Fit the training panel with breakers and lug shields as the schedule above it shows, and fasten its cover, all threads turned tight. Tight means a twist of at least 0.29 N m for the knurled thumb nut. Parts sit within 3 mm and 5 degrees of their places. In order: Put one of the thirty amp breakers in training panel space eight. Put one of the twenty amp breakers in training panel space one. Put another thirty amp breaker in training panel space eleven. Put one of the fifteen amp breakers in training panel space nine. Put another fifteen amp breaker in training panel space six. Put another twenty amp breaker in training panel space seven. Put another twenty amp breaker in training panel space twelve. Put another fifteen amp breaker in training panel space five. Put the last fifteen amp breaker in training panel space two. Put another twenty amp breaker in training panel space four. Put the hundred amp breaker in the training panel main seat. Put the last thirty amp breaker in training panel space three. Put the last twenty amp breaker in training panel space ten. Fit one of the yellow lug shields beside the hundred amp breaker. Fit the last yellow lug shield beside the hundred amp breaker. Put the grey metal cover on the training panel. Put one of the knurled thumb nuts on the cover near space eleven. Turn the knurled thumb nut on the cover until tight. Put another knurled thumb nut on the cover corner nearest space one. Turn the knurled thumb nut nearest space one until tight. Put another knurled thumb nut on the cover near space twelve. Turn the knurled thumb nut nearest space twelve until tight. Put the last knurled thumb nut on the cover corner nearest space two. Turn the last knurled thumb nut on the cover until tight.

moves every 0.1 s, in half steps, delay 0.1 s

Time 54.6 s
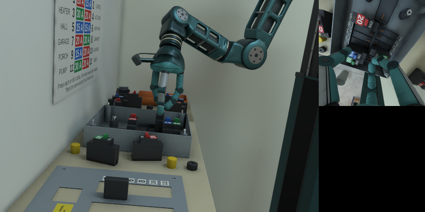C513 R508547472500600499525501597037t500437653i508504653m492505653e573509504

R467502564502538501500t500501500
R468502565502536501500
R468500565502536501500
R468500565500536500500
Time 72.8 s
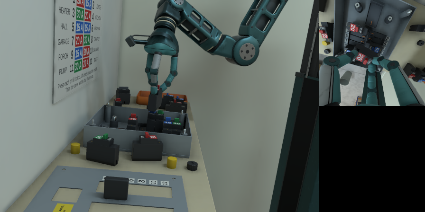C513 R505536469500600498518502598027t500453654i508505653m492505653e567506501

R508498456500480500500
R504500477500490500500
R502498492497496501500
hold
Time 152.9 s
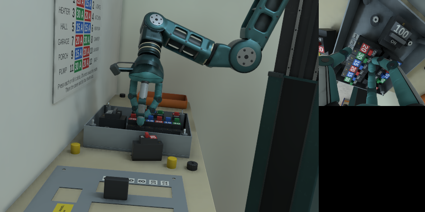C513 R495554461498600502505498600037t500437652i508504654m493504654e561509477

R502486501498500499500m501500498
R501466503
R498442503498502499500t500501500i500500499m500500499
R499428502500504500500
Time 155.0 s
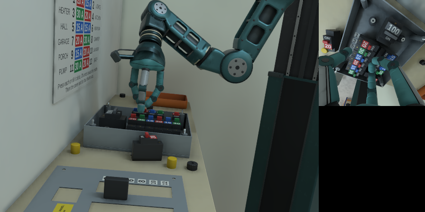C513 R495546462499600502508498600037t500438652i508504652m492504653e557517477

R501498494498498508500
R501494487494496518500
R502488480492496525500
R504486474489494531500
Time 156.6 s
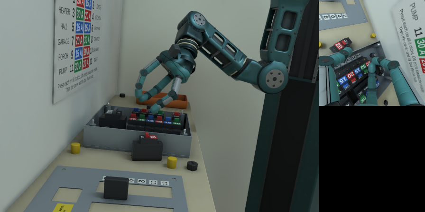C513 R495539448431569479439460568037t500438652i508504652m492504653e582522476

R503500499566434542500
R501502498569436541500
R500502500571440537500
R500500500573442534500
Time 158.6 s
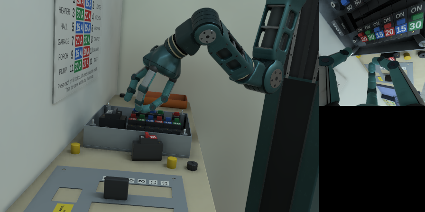C513 R494545439467594490560513421037t500438652i508504652m492504653e572521466

R496522463511494467500
R495520462512494468500
R494518459511496469500
R495514462507496472500
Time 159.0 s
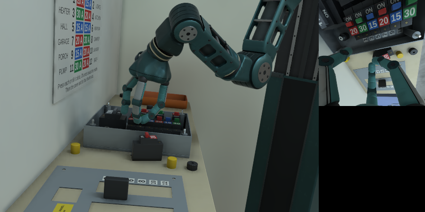C513 R494550431491600497565504424037t500438652i508504652m492504653e560516456

R497508473505496480500
R498504485503498488500
R500502493501498494500
R501502498
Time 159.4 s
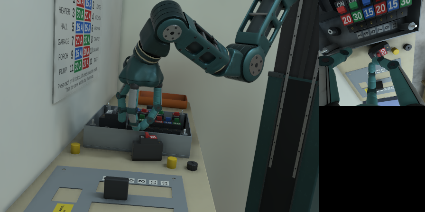C513 R494551426502600500567499426037t500438652i508504652m492504653e554512452

R501502498500500500500
hold
hold
hold
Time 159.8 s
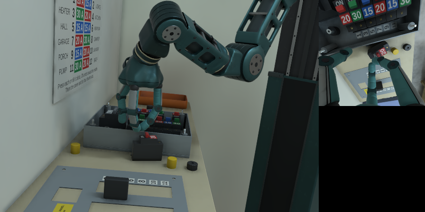C513 R494551426502600500567499426037t500438652i508504652m492504653e555512451

Rt500524500i509505499
Rt500520503
Rt500515505i512507502
Rt500514503i515509503
Rt500518501i516509503
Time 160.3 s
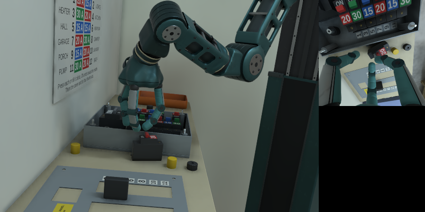C513 R494551426502600500567499426031t500458657i518510653m492504652e555512451

Rt500522498i515509502
Rt500523496i515509500
Rt500517496i515508499
Ri514508498
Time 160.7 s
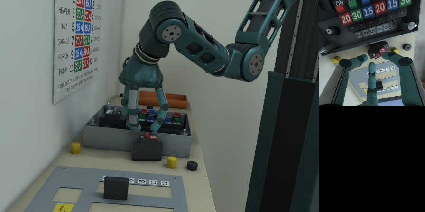C513 R494551426502600500567499426027t500486654i536521655m492504652e555512451

Ri515508498
hold
hold
R500514500
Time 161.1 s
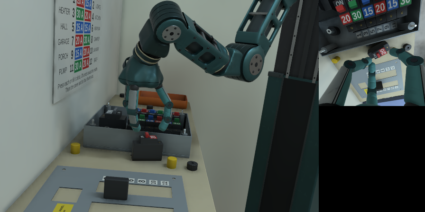C513 R494551426502600500567499426035t500491653i552530653m492504652e555512451

R502530501
R503534502
R503528502
R503516502
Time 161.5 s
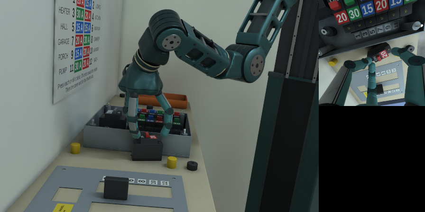C513 R494557426502600500567499426036t500491653i553531653m492504652e556513453

hold
R500500500
hold
Ri490494500
Ri482490500
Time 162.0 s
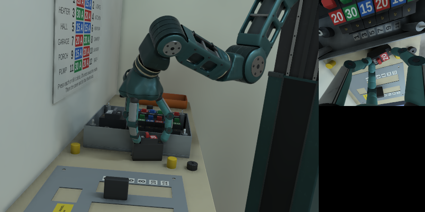C513 R494558427502600500567499426035t500491653i551530653m492504652e556513453

hold
Ri488493500
Ri484490498m501499500
Rt500502500i481489497m502499500
Rt500503499m503498499
Rm504498499
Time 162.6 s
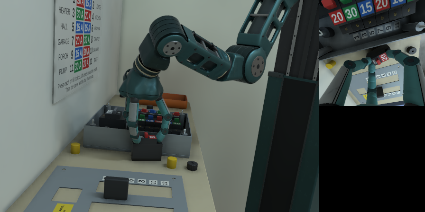C513 R494558427502600500567499426028t500491653i541524654m492505653e556513453

Rt500504498m505497498
Rt500505497m505497497
hold
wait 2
R500476500
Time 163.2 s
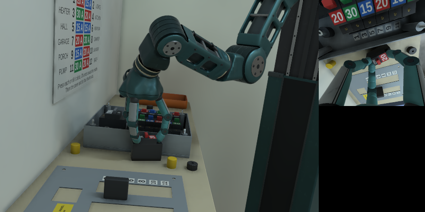C513 R494558427502600500567499426027t500491652i541524654m492504653e556513453

R501448498
R501428498497502510500
R502426501491504518500
R505438503486506527500
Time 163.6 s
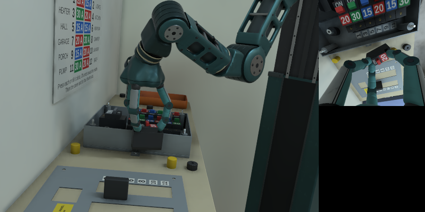C513 R494547426497600498566501425027t500491652i541524654m492504653e557513452

R505452503485506533500
R506460506485506533500
R507464509483506532500
R510472518483506532500
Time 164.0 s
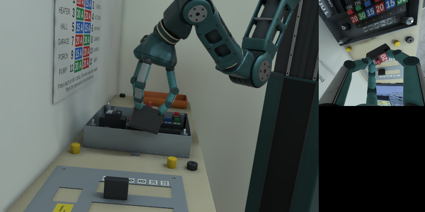C513 R495536427474596488562507422027t500491652i541524654m492504653e565518458

R514478527482506534500
R517480531482506534500
R517480531483506532500
R517480531483506532500
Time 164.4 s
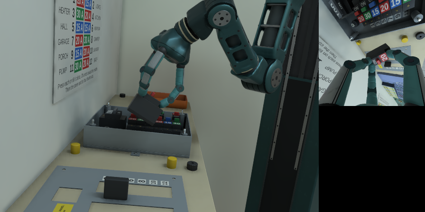C513 R497531432450584478556511418027t500491652i541524654m492504653e578522469

R514484527479510527500
R509490517458534512500
R503498507437558497500
R499502502424568487500
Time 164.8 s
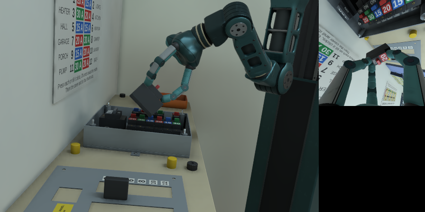C513 R499528437434569470539496408027t500491652i541524654m492504653e585522475

R498502499419568484500
R500500500417564483500
R502500501415560482500
R502500504413556481500
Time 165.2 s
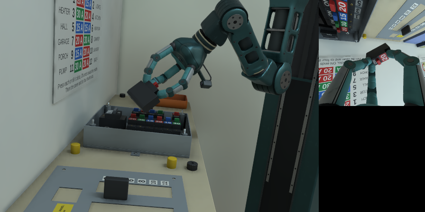C513 R499528437425557466490440421027t500491652i541524654m492504653e584522475

R502500504412554480500
R502500501411552477500
R500502500411550473500
R500500500412548468500
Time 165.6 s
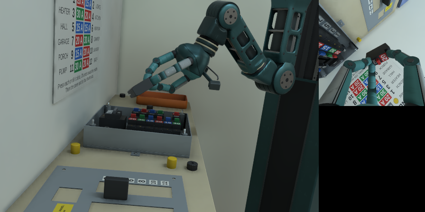C513 R499528437419546464457411483027t500491652i541524654m492504653e589522477

R500500500412546464500
R501500498415544463500
R501500498414546461500
R501498498417546460500
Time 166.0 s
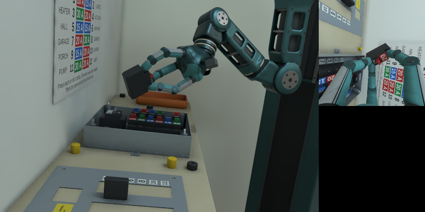C513 R499528437418545464443438554027t500491652i541524654m492505653e594522477

R501498498419546456500
R501498498422550451500
R500498500426552449500
R500498500428554448500
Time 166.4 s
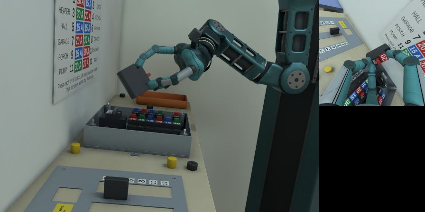C513 R499528437422552466461501592027t500491652i541524654m492505653e599521477

R501498498429558446500
R501498498433562448500
R501498498435564452500
R500498500446558461500
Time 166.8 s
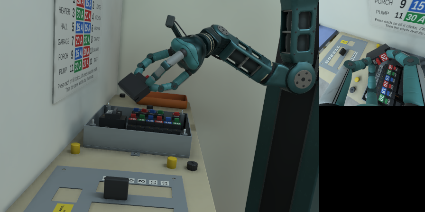C513 R499528437431565469514554583027t500491652i541524654m492504653e604521479

R500498500458550468500
R501498498464544471500
R505500512478532471500
R511504532495518469500
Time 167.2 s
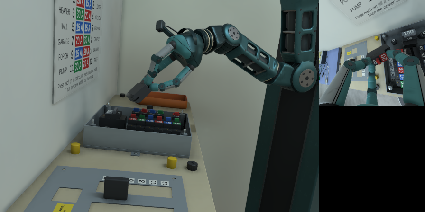C513 R499528437437572472554567552027t500491652i541524654m492504653e604521482

R518510548509510466500
R520510552512508465500
R522510553514508464500
R522512553514508464500
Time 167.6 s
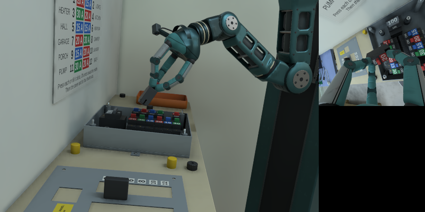C513 R504531448455587480573548549027t500491652i541524654m492504653e597522478

R520512552514508464500
R520512552515506463500
R520512552517506464500
R519514551516508465500
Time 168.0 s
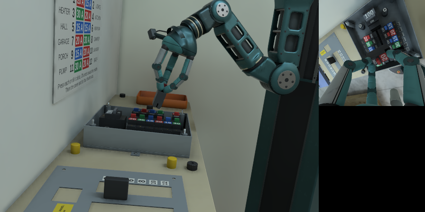C513 R509534459480598492585522549027t500491652i541524654m492504653e586522476

R517512542513508470500
R512508530511504478500
R508504518507502488500
R504500509504502493500
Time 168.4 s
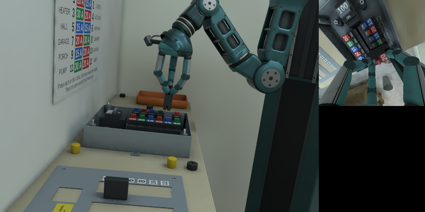C513 R513536468498600501589501546027t500491652i541524654m492504653e579522476

hold
R500500500
hold
hold
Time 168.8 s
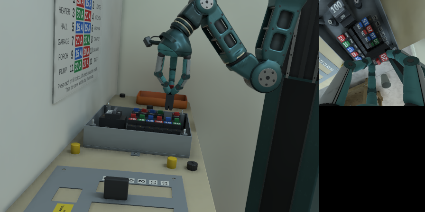C513 R513536469500600502589498545027t500491652i541524654m492504653e578522476

R500522500502498497500
R500546500503498495500
R500560500
R500562500
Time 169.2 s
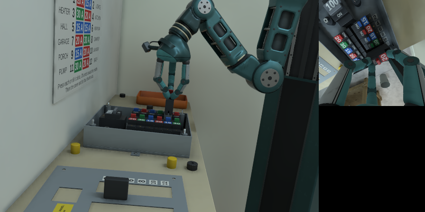C513 R513543469503600504589496546027t500491652i541524654m492504653e582522476

R500552500
R500540500
R500530500
R500528500
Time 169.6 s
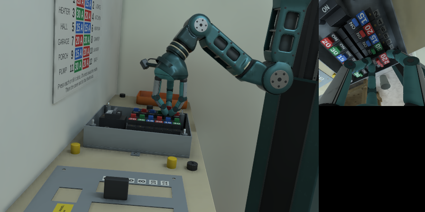C513 R513553469503600504589496546027t500491652i541524654m492504653e587522476

R500526500
R502526501
Rt500500501m501499500
hold
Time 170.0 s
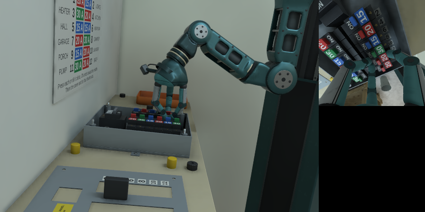C513 R513556469501600504589497546027t500492652i542524653m492504652e588522476

R499512502t500500502m502499501
R500502500
R500496500t500499502m503498501
R500494500t500499500m503498499
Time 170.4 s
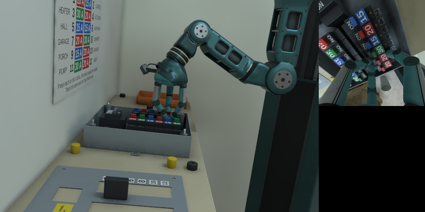C513 R513555469502600504589496546027t500492654i542524654m492505654e588523476

hold
Rt500501497m501499497
Rt500503496m500500497
Rt500504496
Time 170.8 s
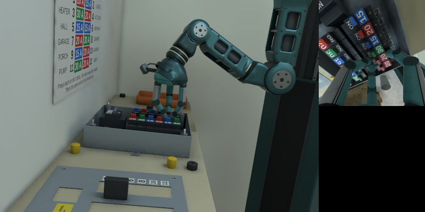C513 R513555469503600503589496546028t500490653i541524654m492505653e588522476

Rt500505497i508505500m502499496
Rt500506498i521512498m504498497
Rt500507499i521512498m506497498
Rt500505501m504498501
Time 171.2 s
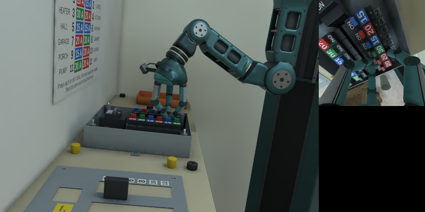C513 R513555468502600503589496546035t500493651i553531654m492505651e588522476

Rt500501501i500500499m502499501
Rt500499500i493496500m501500500
Rt500498499
Rt500497499i495497501m501500500
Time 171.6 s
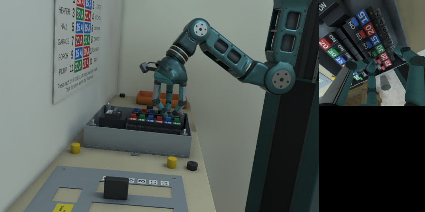C513 R513554468502600504589496546038t500492653i557533652m492504653e588522476

R501502503t500497499
hold
Rt500501500
Rt500502501
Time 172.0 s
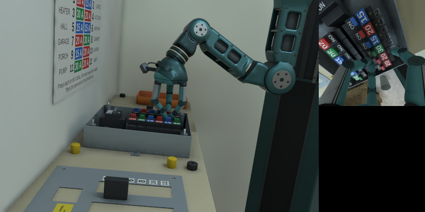C513 R513555468503600504589496546037t500490652i553531653m492504653e588522476

Rt500503501m501499499
R500498500
R500480500496500502500t500500499m501500500
R494460494494500506500t500499499i499500500
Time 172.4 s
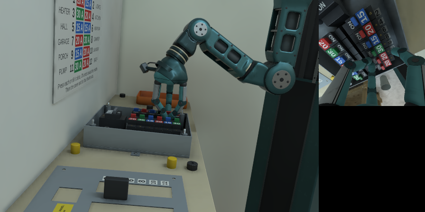C513 R513553468502600503589497546036t500491653i553531653m492504653e587522476

R470456475491498515500t500495499i499499500m497501500
R447466457489494526500t500490500i498499500m493504500
R431478447491494532500t500487500i498499499m488507499
R425484446489494533500i497498499m489506500
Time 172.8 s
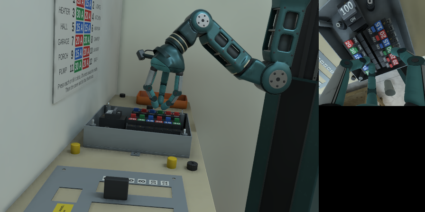C513 R502545460485599496586515548046t500482652i551530653m487508652e584522476

R423486445489494533500i497498499
R423488445490494536500i497498500
R425488446490494536500i496498500
R425488446491494534500i496498500
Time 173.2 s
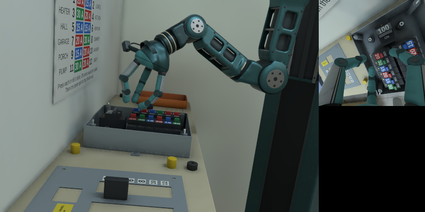C513 R485542448462592488577539550052t500477652i548528652m480512653e581522475

R427490447491494534500i496497500
R434492451495492532500i496498500
R461496472510474529500i496497500
R488500493529452529500i496497500
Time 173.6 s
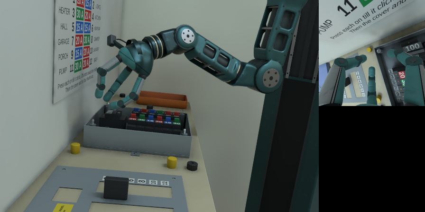C513 R472540439444581482561555558048t500476652i543525652m480512653e577522474

R501500503539440532500i496497500
R501500503549432536500i496497500
R500500500555428540500i496497500
R498500499560428540500i496497500
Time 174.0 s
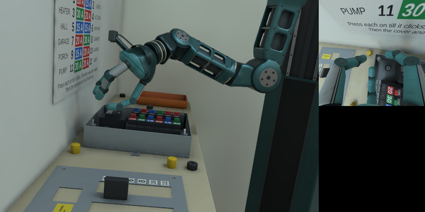C513 R472540439433571479511537592044t500476652i538522652m480512653e575522475

R500500500565430539500i496497500
R500500500568432534500i495497500
R499500502570434528500i495497500
R499500502572434524500i496497500
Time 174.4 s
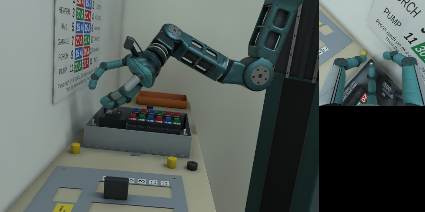C513 R471540439427564477459485590040t500476652i533519652m480512653e569521474

R500500500573436522500i496498500
R499500497573436522500i496498500
R499498497573436522500i496498500
R500498500573436522500i496498500
